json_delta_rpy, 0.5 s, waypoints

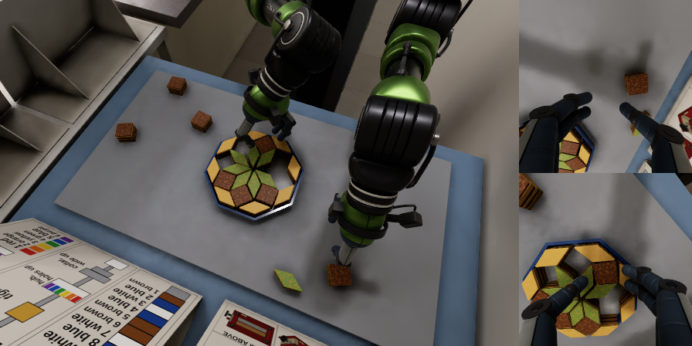R 464 -5 74, 0 0 -100, -73 68 0, 48, tips 0 -33 145, 12 31 146, -12 34 147. L 618 202 96, 0 0 -100, 98 20 0, 39, tips 0 29 146, 12 -27 147, -12 -28 147. Base. Camera 783 116 587, -41 -17 -90, -39 92 0

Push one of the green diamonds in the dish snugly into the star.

{"right": {"position": {"x": 19.6, "y": -12.5, "z": 8.7}, "rotation": {"roll": -0.1, "pitch": 0.1, "yaw": 4.2}, "grip": 0.46, "thumb": {"thumb_x": 0.0, "thumb_y": -5.6, "thumb_z": -0.2}, "index": {"index_x": 0.0, "index_y": 7.0, "index_z": 0.0}, "middle": {"middle_x": 0.0, "middle_y": 4.3, "middle_z": 0.0}}, "left": {"position": {"x": -0.1, "y": 0.0, "z": 0.0}, "thumb": {"thumb_x": 0.0, "thumb_y": 0.1, "thumb_z": 0.0}, "index": {"index_x": 0.0, "index_y": 0.0, "index_z": -0.2}, "middle": {"middle_x": 0.0, "middle_y": -0.1, "middle_z": -0.1}}, "base": {"forward": -0.3, "left": -0.3, "turn_left": 0.0}}
